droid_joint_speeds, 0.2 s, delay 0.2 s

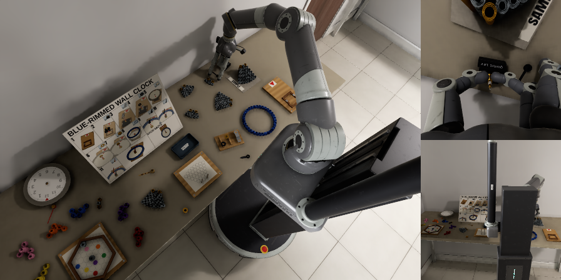R joints 43 71 25 63 -46 60 -131, 662 -353 22, 1 0 -100, -17 99 0, 3, tips 0 -16 157, 30 106 171, 0 10 160, -30 106 171. Torso joints 833. Base. Camera 139 482 1049, 23 -37 -90, -75 -66 8

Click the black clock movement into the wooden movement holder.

[0.03, -0.16, 0.02, 0.08, 0.02, 0.10, -0.06, 1.00, 0.000, 0.006, 0.000, 0.000, -0.010, 0.005, 0.000, -0.005, -0.004, 0.000, -0.010, 0.005, 0.000, 0.000, 0.000, 0.00]
